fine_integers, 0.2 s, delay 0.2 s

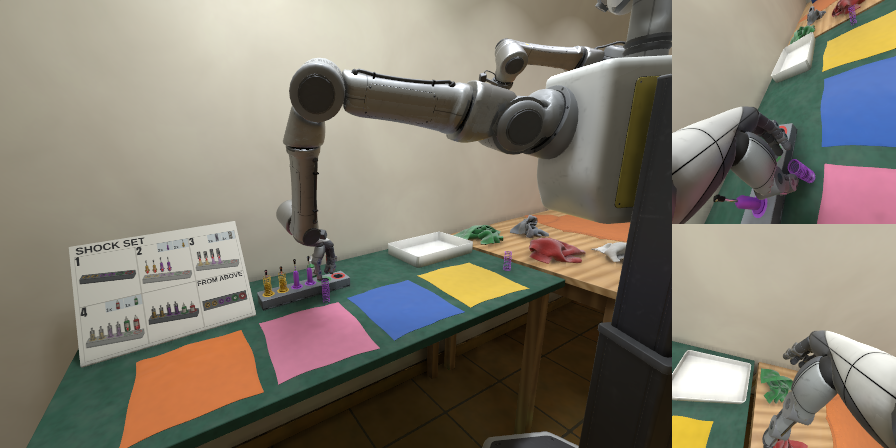R 561 31 498, 0 0 -100, 100 0 0, 104, tips 9 -10 133, 25 112 135, 7 113 135, -11 113 131. L 341 633 99, 0 -1 -100, -85 53 0, 37, tips 14 -24 134, 26 -77 135, 7 -77 135, -11 -44 71. Base. Camera -536 626 482, 97 -4 -25, -6 -100 -6
56135,3145,49826,22207,22215,-50,10370,876,-994,13308,2491,11222,13493,654,11267,13535,-1140,11306,13135,34104,63263,9890,15288,-27416,71,3652,1421,-2401,13406,2585,-7665,13511,715,-7681,13503,-1062,-4374,7113,0,0,0

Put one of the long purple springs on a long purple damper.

56142,3090,49821,22207,22219,-29,10370,877,-993,13308,2491,11222,13493,655,11266,13535,-1140,11305,13136,34033,63271,9348,15306,-27407,57,3691,1410,-2349,13410,2583,-7670,13509,717,-7687,13500,-1060,-4373,7122,0,-2,-1
